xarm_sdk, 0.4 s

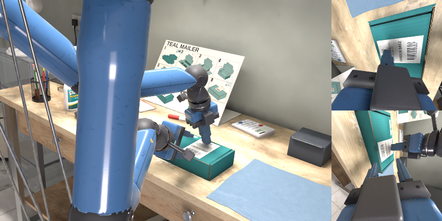R 471 -135 113, 88 -3 -48, 48 -2 88, 53. L 613 -136 76, 24 -13 -96, -84 48 -28, 0. Base. Camera -372 -591 597, 79 49 -37, 55 -84 5
right.set_servo_cartesian([470.6, -134.6, 112.5, 118.6, -0.1, 88.2])
right.set_gripper_position(476)
left.set_servo_cartesian([612.8, -135.6, 76.0, -164.0, 0.3, -119.6])
left.set_gripper_position(0)
base.move(0.0, 0.0, 0.0)

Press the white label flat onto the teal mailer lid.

right.set_servo_cartesian([457.1, -175.5, 115.8, 118.3, 0.0, 99.4])
right.set_gripper_position(541)
left.set_servo_cartesian([594.6, -133.3, 69.1, -164.0, 0.2, -119.5])
left.set_gripper_position(2)
base.move(0.1, 0.2, 0.0)
